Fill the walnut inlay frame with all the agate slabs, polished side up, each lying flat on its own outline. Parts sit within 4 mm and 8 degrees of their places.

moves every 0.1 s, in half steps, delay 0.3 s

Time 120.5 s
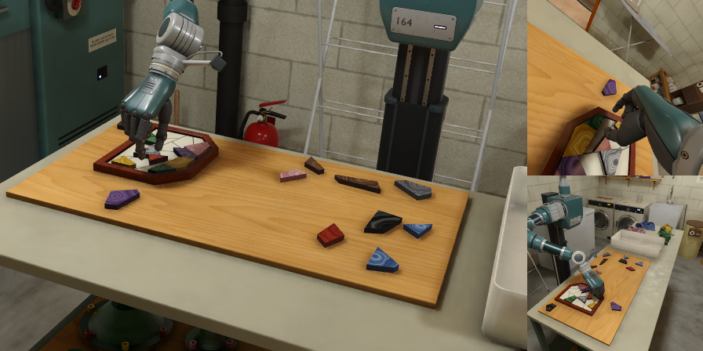C526 R464645575498600500454499411021t515522625i515572626m507543574r490540566l479539559e471566674

R634498458501468498500
R634500460500468500500e507496422
R636500459500468500500e509490417
R634498458500470500500e515498412
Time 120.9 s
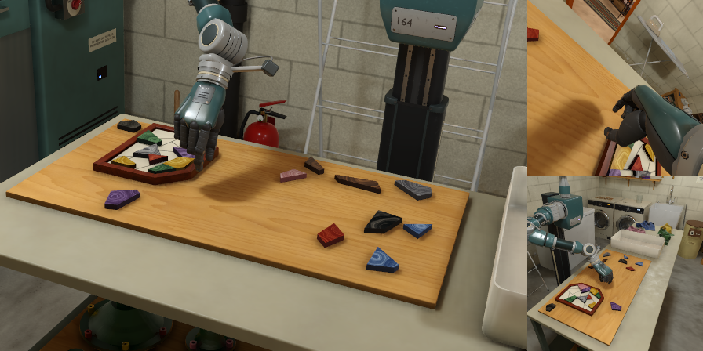C526 R492645566499600500475500403021t515522625i515572626m507543574r490540566l479539559e471566662

R636498459499470497500e523498406
R634500460499470497500e530500405
R634498458500468500500
R634498458500468500500
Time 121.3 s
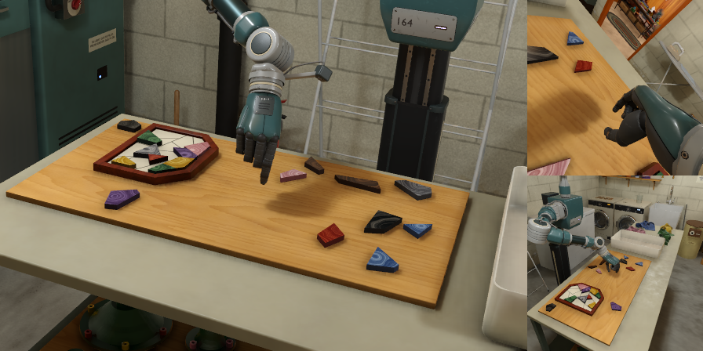C526 R520645557499600500497500400021t515522625i515572626m507543574r490540566l479539559e474565642

R634498458501470498500
R632500460501470498500
R629500461498470499500
R617502465498472499500
